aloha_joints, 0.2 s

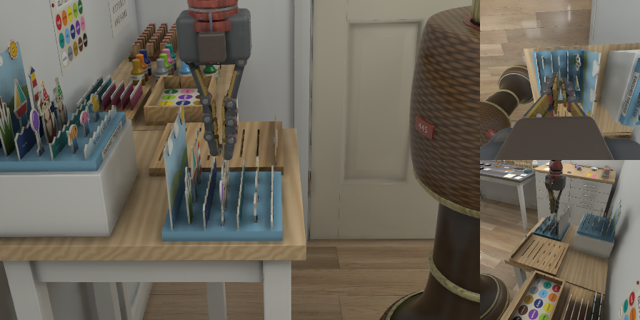R joints -17 29 27 79 0 45 -55, 643 192 921, -1 0 -100, 95 -32 -1, 6. Torso joints 250. Camera 808 943 1261, -22 -87 -43, -96 26 -4
[-0.301, 0.504, 0.474, 1.383, 0.005, 0.780, -0.952, 0.05, 0.250]

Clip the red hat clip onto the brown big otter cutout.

[-0.299, 0.515, 0.478, 1.378, 0.005, 0.771, -0.954, 0.00, 0.250]
